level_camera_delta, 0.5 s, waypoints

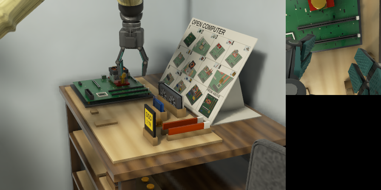R -42 424 1401, 0 100 1, 100 0 -10, 70. Camera 544, 0 35 94, 100 1 0

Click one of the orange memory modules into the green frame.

R571509350499566500500
